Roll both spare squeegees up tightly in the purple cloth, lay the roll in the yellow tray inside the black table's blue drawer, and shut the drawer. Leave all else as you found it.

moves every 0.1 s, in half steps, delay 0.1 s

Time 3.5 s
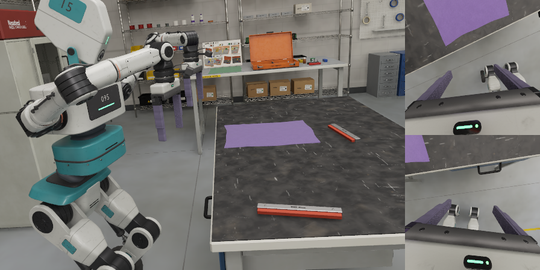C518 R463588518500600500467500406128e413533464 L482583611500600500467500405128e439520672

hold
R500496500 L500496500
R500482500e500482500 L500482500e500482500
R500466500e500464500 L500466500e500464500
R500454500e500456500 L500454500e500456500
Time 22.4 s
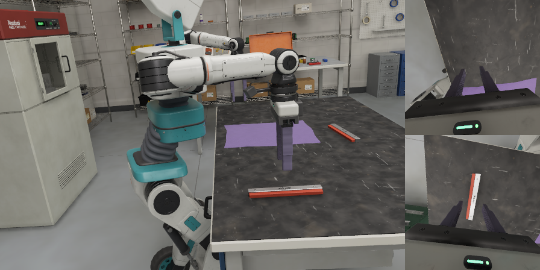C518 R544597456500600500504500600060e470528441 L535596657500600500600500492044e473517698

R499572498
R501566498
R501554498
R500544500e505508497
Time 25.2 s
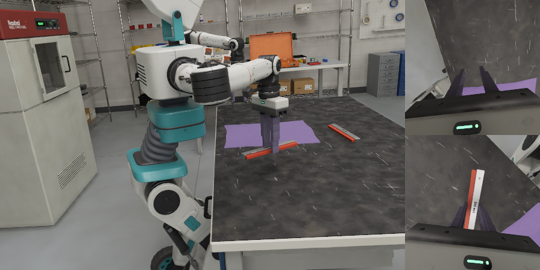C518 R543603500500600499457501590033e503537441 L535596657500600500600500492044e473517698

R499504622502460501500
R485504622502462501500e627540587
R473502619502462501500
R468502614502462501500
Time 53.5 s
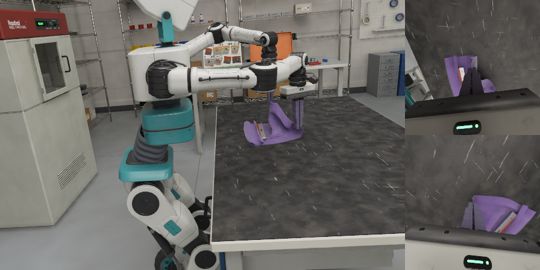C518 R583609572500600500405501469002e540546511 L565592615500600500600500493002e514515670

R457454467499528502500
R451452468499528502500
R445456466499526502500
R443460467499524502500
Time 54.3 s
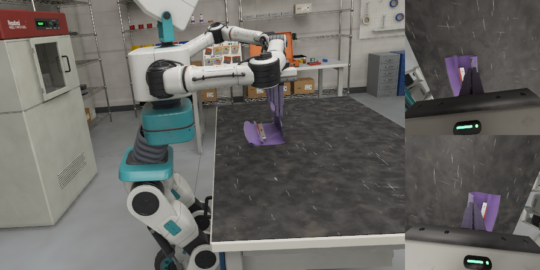C518 R561591559500600501400500507002e538538489 L563592615499600500600501493002e514515670

R411490506501500517500 L413484507502500515500
R403494506501500519500 L403492506501500519500
R401510506501500519500 L401508506500500521500
R402528508500500521500 L403526506502500521500e486508521
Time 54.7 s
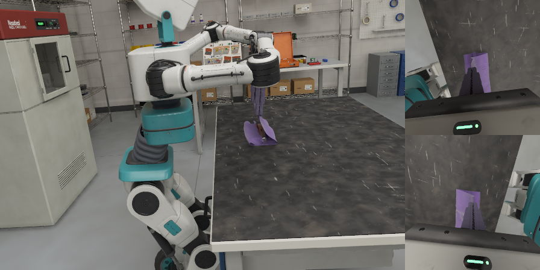C518 R540589560488599502401488507002e537537486 L544589616488599501599512493002e509513675

R410542508500500521500 L409544506502500521500e491512516
R421552507503500519500 L420554505501500519500e496520515
R439558504502500515500 L439556504500500515500
R460558503502500509500 L460556503500500508500
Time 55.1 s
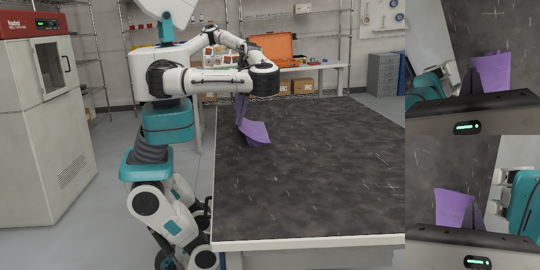C518 R522599561474597502404474507002e537544486 L525599617474597502596526493002e507516680

R474558503500500506500 L474558503500500506500
R483556501501500504500 L483558501501500504500
R489548501501498502500 L489548501
R494536500501500502500 L492534500499500502500
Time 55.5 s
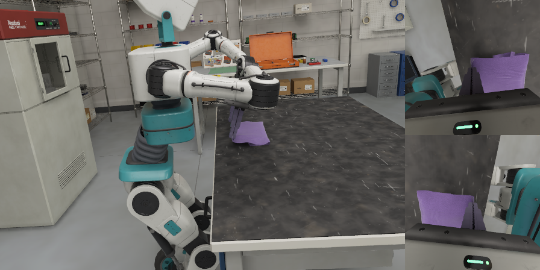C518 R516612562470595503405470507002e536552485 L520612618470595502595530493002e509523680

R496518501 L496518501
R500506500500500500500 L500506500
R500500500
hold
R500498500500500500534 L498500499500500500534
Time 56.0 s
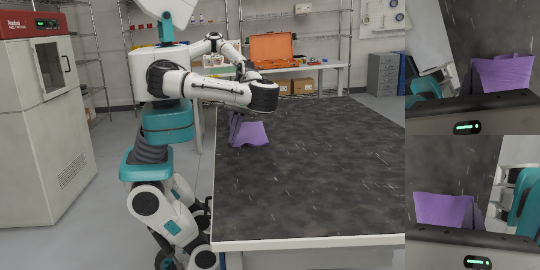C518 R515616562469595503405469507002e535555485 L519615618469595502595531493002e510525680

R496500501 L494500500
R489500501 L489500501
R487500501 L487500501
R487498501 L487498501
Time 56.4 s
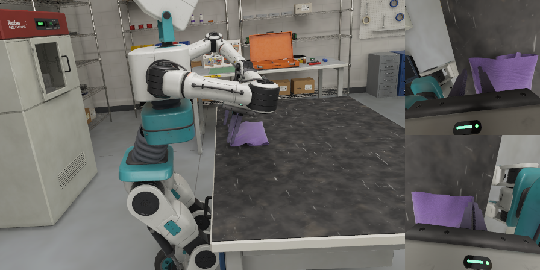C518 R514615562469595503405469507016e536555485 L517616618469595502595531493036e509525681

R487484501499500498500 L487484501501500496500e490484506
R489466501498500493500 L489466501500500492500e480470511
R500450500498500485500 L500450500498500485500
R513442497498500479500 L515442500498500479500
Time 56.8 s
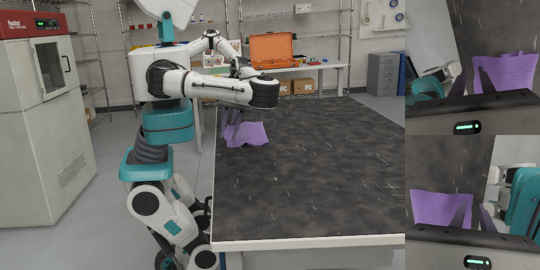C518 R512610562473596502404473507036e536553486 L515610618474596502596526493036e507522682

R532442496497500474500 L532442498499500475500
R547448496498500470500 L547450496500500471500
R544460498499500475500 L545462496499500475500
R534474497499500483500 L534472497499500483500
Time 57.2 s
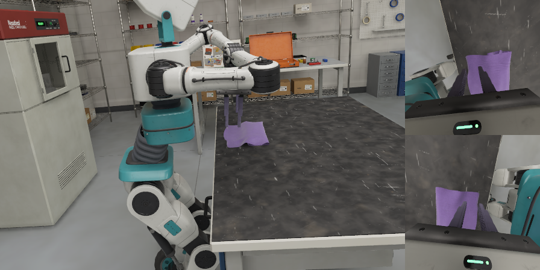C518 R519598562494600501400494507036e538542488 L523598617494600501600506493036e500515685

R519486499498500491500 L519486499498500491500
hold
hold
hold
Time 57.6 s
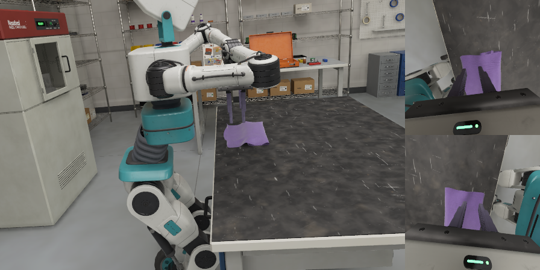C518 R523595561500600500400500508036e538538489 L526596617500600500600500493036e499514686

B500500499
L500500500 B500500494
B500500486
B500500478
L501500498 B500500471
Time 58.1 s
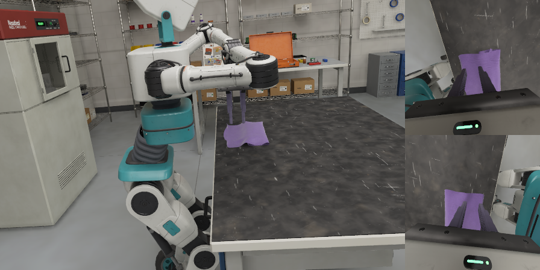C518 R522596559500600500401500510036e536538487 L528596615500600500599500490036e501514685

B500500464
B500500457
R501500498 B500500451
B500500446
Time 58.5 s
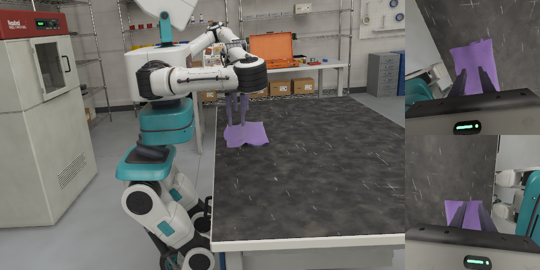C518 R521596550500600500403500522036e527538477 L533596605500600500598500478036e514514678

L501500498 B500500440
B500500435
B500500430
B500500427
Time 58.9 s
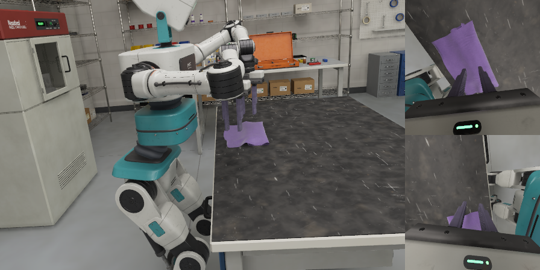C518 R516596536500600500409500541036e509538464 L538596587500600500592500460036e533514663

B500500424
B500500422
B500500420
B500500419
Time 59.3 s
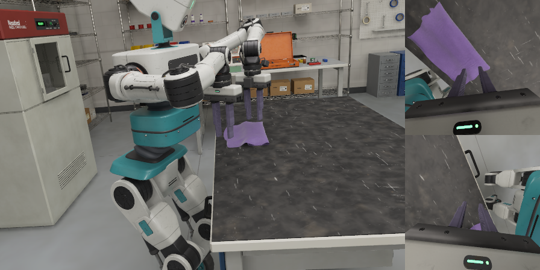C518 R506596520500600500421500561036e483538452 L540596565500600500579500439036e553514640

B500500419
B500500419
B500500421
B500500423
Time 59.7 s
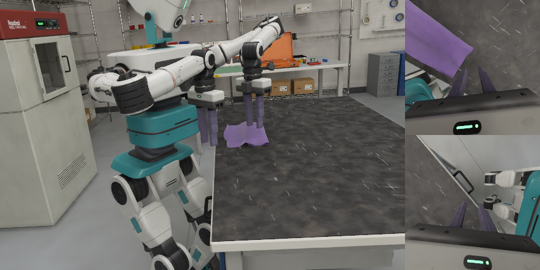C518 R492596506500600500439500579036e452538446 L536596541500600500562500421036e568514611

B500500425
B500500428
B500500433
B500500438
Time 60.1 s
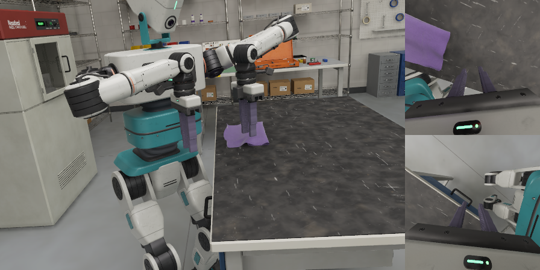C518 R477596497500600500458500591036e424538448 L528596521500600500542500409036e574514581

B500500442
B500500448
B500500454
B500500461
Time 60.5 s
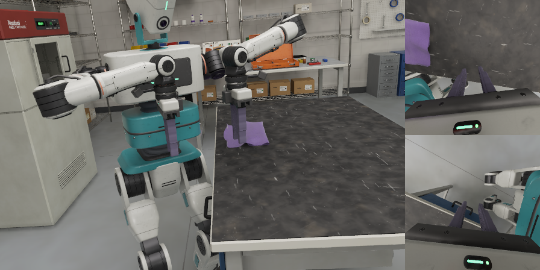C518 R464596493500600500475500597036e403538454 L518596508500600500526500403036e575514558

L502500501 B500500467
B500500474
B500500482
R502500501 L501500502 B500500490
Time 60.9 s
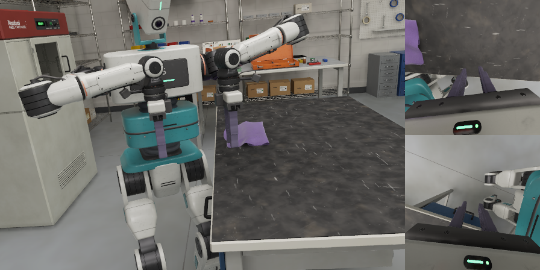C518 R458596492500600500483500599036e391538459 L513596502500600500517500401036e573514545

B498500496
L500500500 B490500498
B477500496
B464500494
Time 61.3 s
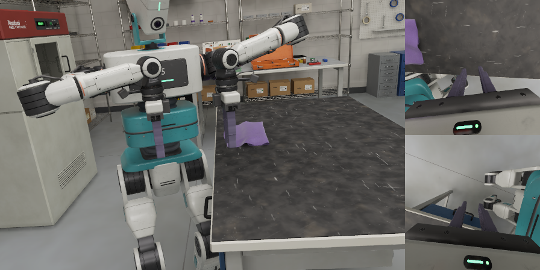C518 R456596494500600501485499599036e388538462 L511596503500600500515500401036e572514544

B453500491
R499498502498500499500 B445501490
B441501489
B441501489
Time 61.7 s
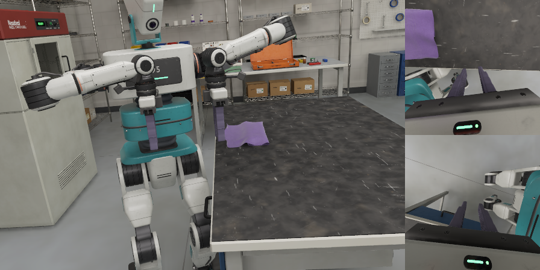C518 R448596511500600500488500599036e380538482 L504596519500600500513500401036e566514559

B446500490
B453500491
R501502498 B464500493
B477500495
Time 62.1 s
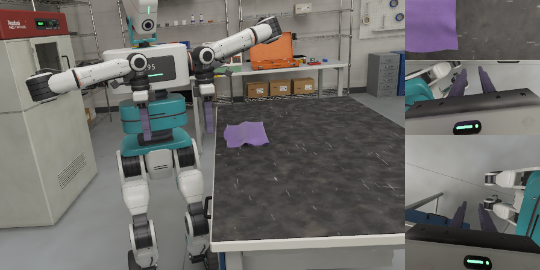C518 R439595537500600500491500600036e371538508 L494596543500600500509500400036e559514579

B490500498
hold
hold
hold
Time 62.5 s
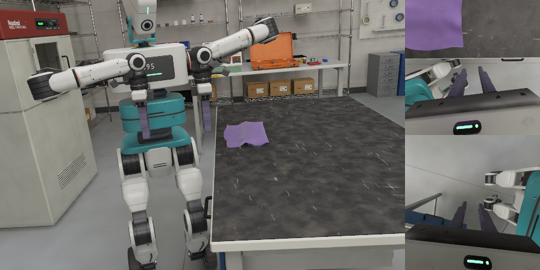C518 R438596541500600500492500600036e368538515 L493596546500600500509500400036e557514584

hold
hold
R507506491498494499508 L510500507500492500540
R518514480499484498500 L522500519500482500540
R536526460497468495500 L540500534500468500540
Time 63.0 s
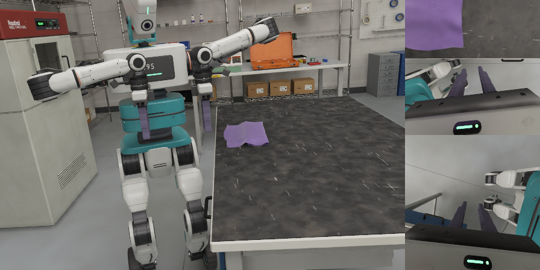C518 R438596540500600499490501599036e368539514 L494596547500600500511500401036e558514585

R550538439493452494500 L559502550500454500540
R564548428490442491500 L571502559500444500540
R569550422491438489500 L574500562500440500535
R570552420491436489500 L575500558502438499500
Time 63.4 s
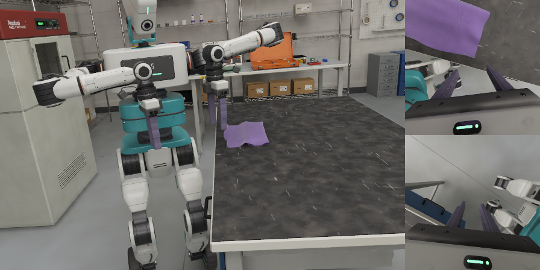C518 R449604528505600496458505591044e372544514 L506596557499600499543500410094e566520602

R570554420491436489500 L578500555502438499500
R570552420489436489500 L585502553501438498500
R570552420489436489500 L586502555501440498500
R572550420489436489500 L580500562502440499500
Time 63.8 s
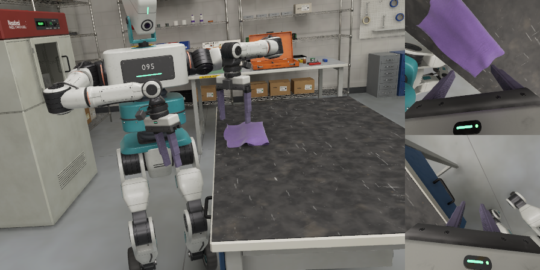C518 R464616511515599495421515560044e379550515 L523596569499600499580500440110e570536629

R569550424491438489500 L575500567502440499500
R558542435490446491500 L561502563502446499500
R545532450492458492500 L546502552502458499500e467536559
R529520471495476495500 L528498535503474497500e481510538
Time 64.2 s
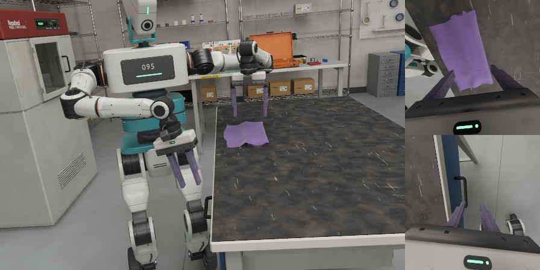C518 R478627494523597498404523517044e391556517 L539596583499600499598501480110e564554650

R514508485497490497500 L514498516503488497500e493498517
L505500505501496498500e497496503
hold
L500500500500500500500
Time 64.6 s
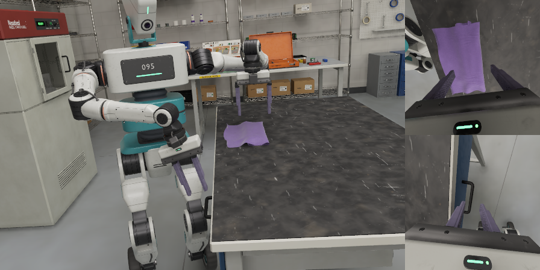C518 R482629490526597499403526505044e395557518 L543596588500600500600500493110e561556656

hold
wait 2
L501500498
R501500498
hold
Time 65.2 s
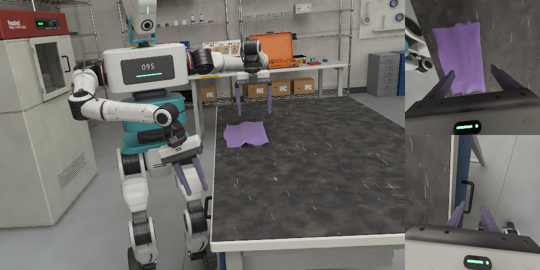C518 R482629490526597499404526505044e395557518 L543596588500600500600500493110e561556656

hold
hold
R506514500 L502518499
R515532500500498500500 L503540497e493486517
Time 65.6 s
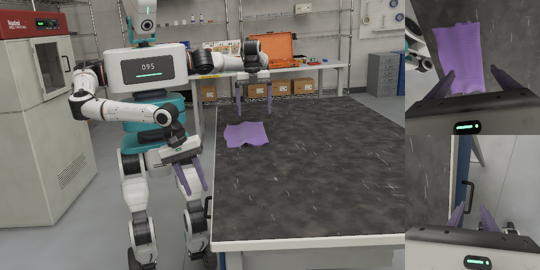C518 R482629490526597499404526506044e395557518 L543597588500600500600500493110e561556656

R519546499 L502556499e492474523
R521552500 L502562499e491478516
R519550499 L500558500500500500500
R515544498 L499550502
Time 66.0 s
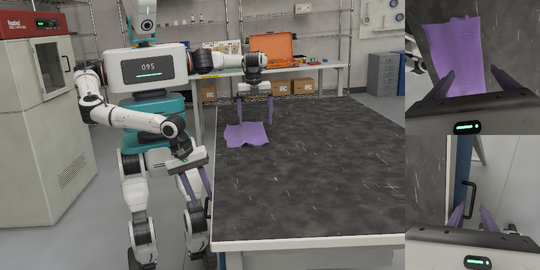C518 R486640490526597499403526505044e401561521 L544609587500600500600500493110e559552660

R509536498 L497542503
R506528500498500499460 L496532501500500500460
R506516502500500500460 L496518499500500500460
R501504502500500500460 L499506498500500500460
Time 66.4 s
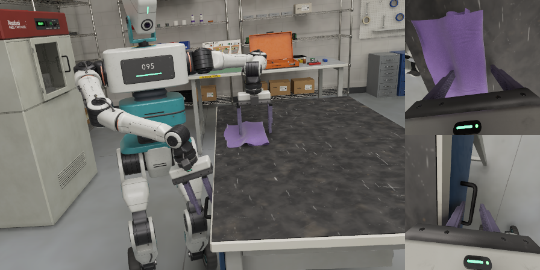C518 R489647490526597499403526505044e406565524 L543618588500600501600500492110e559550661

R499500502 L501500498498500499460
R499500502500500500460 L505502497499500498478
L502502499
hold
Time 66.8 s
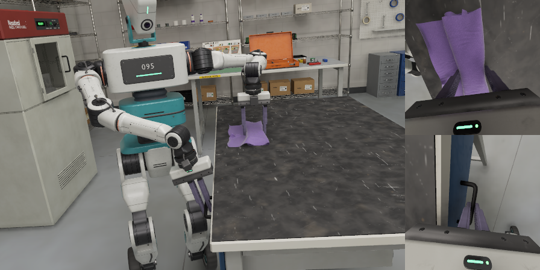C518 R489647490526597499404526505012e406566524 L542618587499600501600501492071e559550661

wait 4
L501488498
L498470499
L492448500e504506495
L489434501e506510487
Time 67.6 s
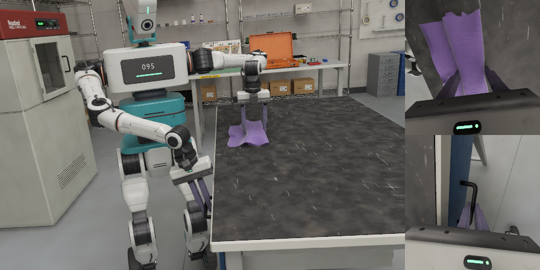C518 R489647490526597499404526505012e406566524 L542616587500600500600500492071e559550660

L487426501
L490430499
L492450500502500501490
L494470500
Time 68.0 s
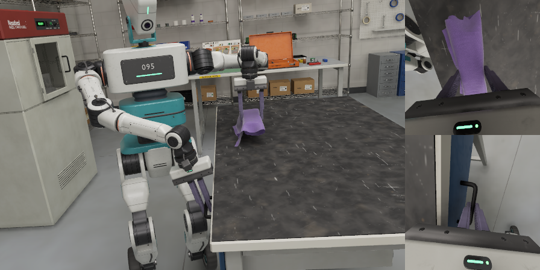C518 R489647490526597499403526505012e406566524 L540600587500600500600500492069e561551657

L498484501
hold
hold
hold
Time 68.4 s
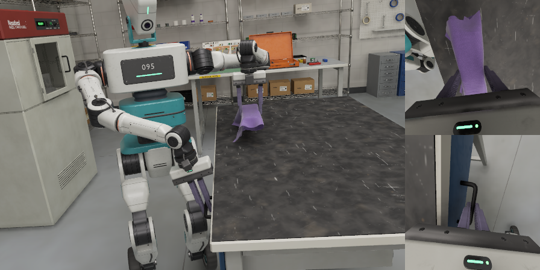C518 R489647490526597499403526505012e406566524 L539596587500600501600500492069e562550655

hold
hold
hold
hold
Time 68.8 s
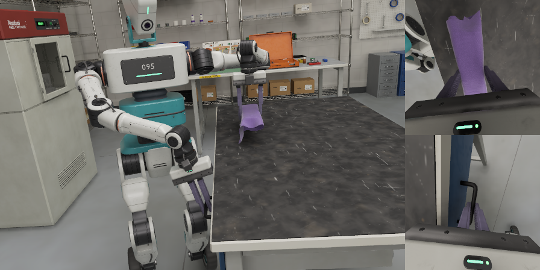C518 R489647490526597499403526505012e406566524 L539596587500600501600500492069e562550655

hold
hold
hold
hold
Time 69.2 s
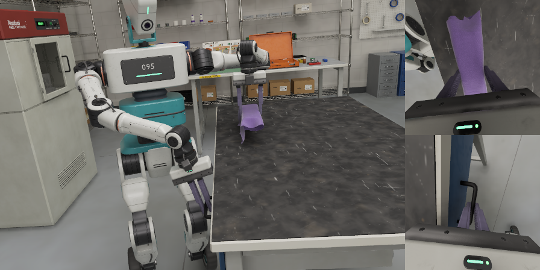C518 R489647490526597499403526505012e406566524 L539596587500600501600500492069e562550655

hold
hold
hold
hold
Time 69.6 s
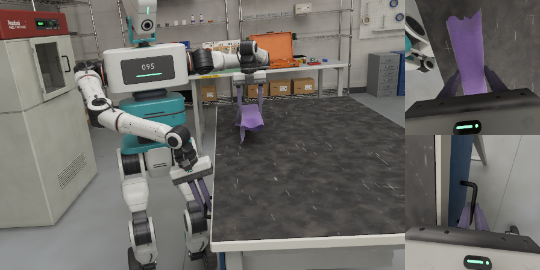C518 R489647490526597499403526505012e406566524 L539596587500600501600500492069e562550655

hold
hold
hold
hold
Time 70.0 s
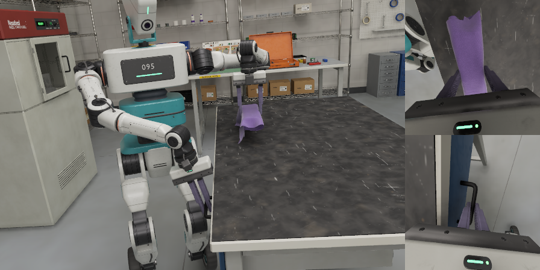C518 R489647490526597499403526505012e406566524 L539596587500600501600500492069e562550655

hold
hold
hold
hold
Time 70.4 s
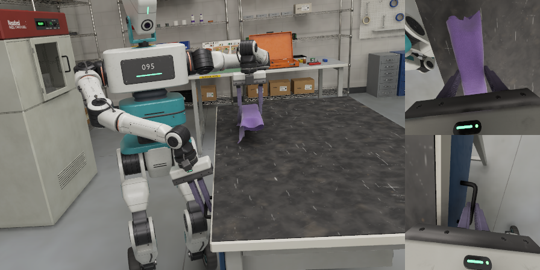C518 R489647490526597499403526505012e406566524 L539596587500600501600500492069e562550655

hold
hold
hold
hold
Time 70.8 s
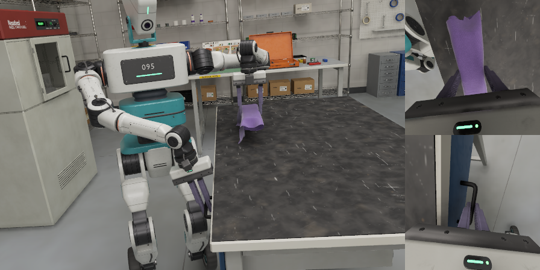C518 R489647490526597499403526505012e406566524 L539596587500600501600500492069e562550655

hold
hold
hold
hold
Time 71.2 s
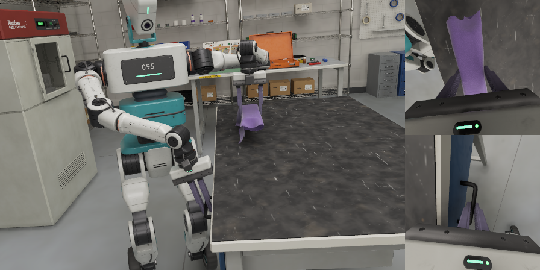C518 R489647490526597499403526505012e406566524 L539596587500600501600500492069e562550655

R491500504 L494498492
R478500504 L485498479
R455500506 L473496461
R432500506 L461496446498498499500
